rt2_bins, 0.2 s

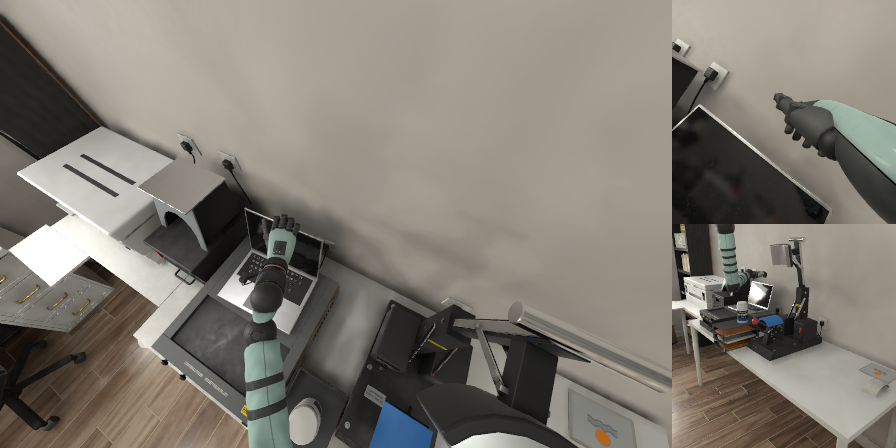R 497 359 411, 58 32 -75, 70 29 65, 0, tips 64 96 80, 24 80 105, 5 84 111, -14 80 107, -33 71 93. Base. Head 29 57. Camera 261 34 1045, 47 26 -84, 48 -88 0

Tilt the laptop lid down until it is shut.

0 132 129 126 128 128 128 255 128 128 128 128 128 128 128 128 128 128 128 128 128 127 127 128 128 128 128 128
